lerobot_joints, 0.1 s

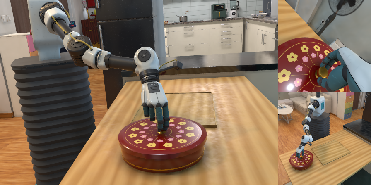R joints 20 60 42 20 -65 71, 278 -837 862, 0 -2 -100, -19 -98 2, 22, tips 14 26 124, 24 63 125, 5 63 126, -10 43 56, -22 42 51. Torso joints 339. Base. Camera -13 -1591 1215, 28 92 -28, 95 -31 -8
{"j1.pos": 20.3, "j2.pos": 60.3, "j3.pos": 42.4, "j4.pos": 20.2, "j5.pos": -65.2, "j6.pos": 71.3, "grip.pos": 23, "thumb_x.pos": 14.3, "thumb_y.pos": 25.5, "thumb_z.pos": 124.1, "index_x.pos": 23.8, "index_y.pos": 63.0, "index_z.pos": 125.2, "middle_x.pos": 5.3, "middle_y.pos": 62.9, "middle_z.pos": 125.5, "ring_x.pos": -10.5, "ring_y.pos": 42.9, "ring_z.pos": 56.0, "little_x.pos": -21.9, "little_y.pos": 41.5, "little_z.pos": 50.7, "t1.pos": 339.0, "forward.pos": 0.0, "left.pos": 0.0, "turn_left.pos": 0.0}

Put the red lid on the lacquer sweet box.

{"j1.pos": 20.9, "j2.pos": 60.0, "j3.pos": 41.8, "j4.pos": 19.7, "j5.pos": -65.1, "j6.pos": 71.1, "grip.pos": 8, "thumb_x.pos": 16.3, "thumb_y.pos": 40.5, "thumb_z.pos": 120.1, "index_x.pos": 21.8, "index_y.pos": 54.0, "index_z.pos": 122.2, "middle_x.pos": 5.3, "middle_y.pos": 55.9, "middle_z.pos": 122.5, "ring_x.pos": -10.7, "ring_y.pos": 43.2, "ring_z.pos": 55.9, "little_x.pos": -21.1, "little_y.pos": 40.7, "little_z.pos": 51.4, "t1.pos": 339.0, "forward.pos": 0.0, "left.pos": 0.0, "turn_left.pos": 0.0}
